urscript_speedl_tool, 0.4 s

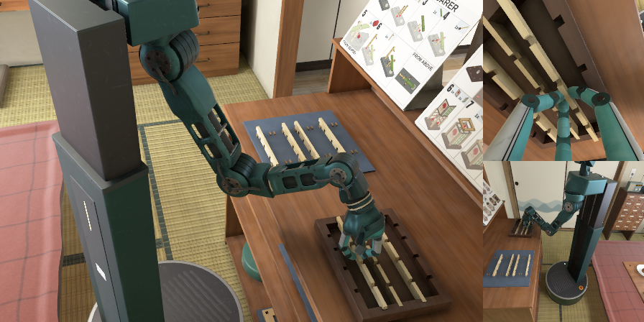R 328 918 761, 12 99 1, -68 7 73, 3, tips 0 -6 151, 14 8 153, -5 3 151. Base. Camera 1724, 3 64 77, 100 -4 0

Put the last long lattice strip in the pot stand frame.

speedl(in_tool([0.009, 0.004, 0.005, 0.00, 0.00, 0.00]), a=5)
rq_move(214)
set_thumb([0.000, 0.000, 0.000])
set_index([0.000, 0.000, 0.000])
set_middle([0.000, 0.000, 0.000])
set_base([0.000, 0.000, 0.000])
